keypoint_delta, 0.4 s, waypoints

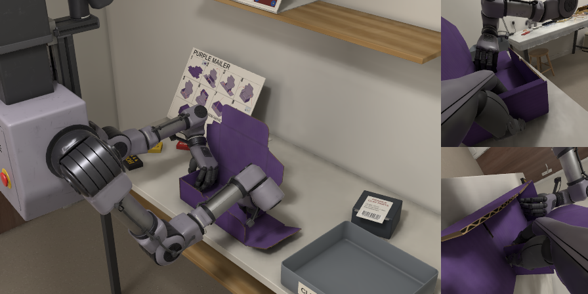R 86 1092 1487, 28 88 38, -68 -9 73, 4, tips 16 47 124, 22 60 125, 5 73 122, -13 70 122, -33 72 109. L -96 1088 1631, -22 92 -31, -65 10 75, 7, tips 15 -26 124, 20 -47 125, 5 -49 124, -11 -49 120, -29 -53 109. Base. Camera 1872, -1 50 87, 100 2 0

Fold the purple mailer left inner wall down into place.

R498510500497500503503501497t503516494i499483493m500500500r500501500l500500500 L482497501522506500529501494t501501499i500496501m500497500r500498500l500498500 B500500500
